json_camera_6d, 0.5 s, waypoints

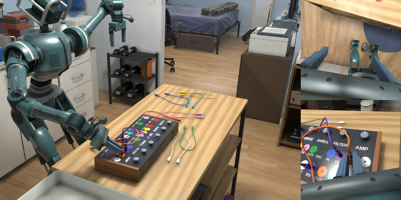R -126 202 1346, 80 55 25, 1 40 -92, 10. L -186 -333 1897, 0 91 41, -45 36 -82, 110. Base. Camera 1621, 1 -91 -41
{"right": {"position": [-0.126, 0.202, 1.346], "rotation": [0.604, -0.732, -0.316, 0.010, 0.403, -0.915], "gripper": 0.010}, "left": {"position": [-0.186, -0.333, 1.897], "rotation": [0.894, 0.185, -0.408, -0.448, 0.361, -0.818], "gripper": 0.110}, "base": [0.000, 0.000, 0.000]}

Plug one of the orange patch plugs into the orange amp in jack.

{"right": {"position": [-0.127, 0.224, 1.356], "rotation": [0.638, -0.704, -0.312, 0.009, 0.411, -0.912], "gripper": 0.000}, "left": {"position": [-0.185, -0.332, 1.896], "rotation": [0.894, 0.186, -0.407, -0.448, 0.361, -0.818], "gripper": 0.110}, "base": [0.000, 0.000, 0.000]}
